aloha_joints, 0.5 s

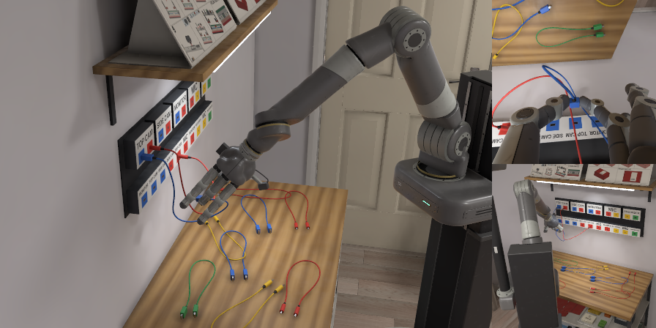R joints -15 28 -22 106 -32 17 -32, 734 -118 1090, 54 -31 -78, 61 79 10, 13, tips 0 -19 175, 30 99 175, 0 18 177, -30 103 173. Torso joints 826. Base. Camera 1164 1232 1852, -34 -84 -42, -93 37 1
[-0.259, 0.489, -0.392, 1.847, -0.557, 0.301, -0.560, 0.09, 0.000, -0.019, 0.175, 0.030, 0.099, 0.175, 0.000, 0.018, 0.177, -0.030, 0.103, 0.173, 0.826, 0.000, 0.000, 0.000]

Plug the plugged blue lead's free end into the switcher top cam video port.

[-0.106, 0.581, -0.282, 1.671, -0.514, 0.363, -0.676, 0.00, 0.000, 0.009, 0.160, 0.030, 0.099, 0.175, 0.000, -0.027, 0.150, -0.030, 0.108, 0.170, 0.826, 0.000, 0.000, 0.000]
